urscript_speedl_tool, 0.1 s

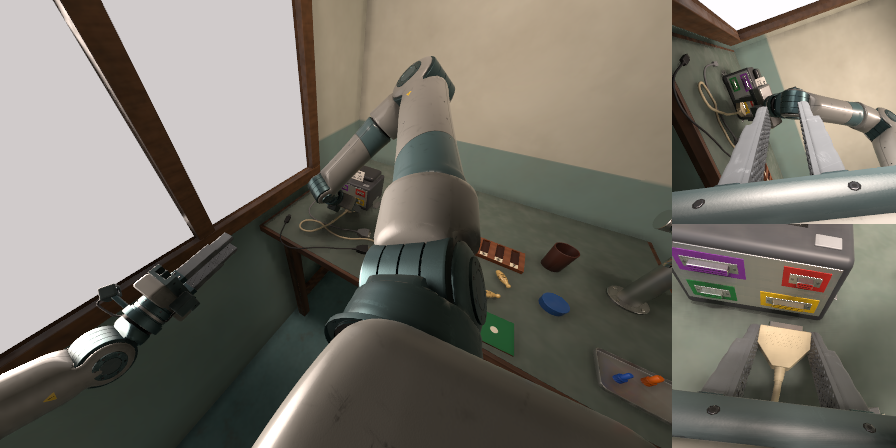R 61 549 710, 39 71 59, 83 0 -55, 53. L -249 383 351, 48 -6 87, 12 -98 -14, 32. Camera 592, 0 67 74, 100 0 0

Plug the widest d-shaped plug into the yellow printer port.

speedl(in_tool([0.015, 0.000, 0.019, 0.00, 0.00, 0.00]), a=5) # right
rq_move(169) # right
speedl(in_tool([0.000, 0.000, 0.000, 0.00, 0.00, 0.00]), a=5) # left
rq_move(192) # left
